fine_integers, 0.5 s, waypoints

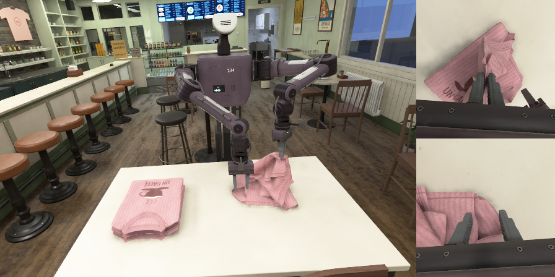R 515 61 86, 11 1 -99, 7 -100 0, 43. L 446 252 212, 14 1 -99, 80 -59 10, 6. Base. Camera 1416 6 752, -90 -8 -42, -6 100 -7
51546,6060,8600,-31320,-1039,-1681,4332,44589,25246,21169,27488,13968,2009,620,0,0,0

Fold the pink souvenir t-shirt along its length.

50971,5625,5000,-31326,-1037,-1673,4032,44590,25264,21156,27586,13782,2018,425,0,30,-4
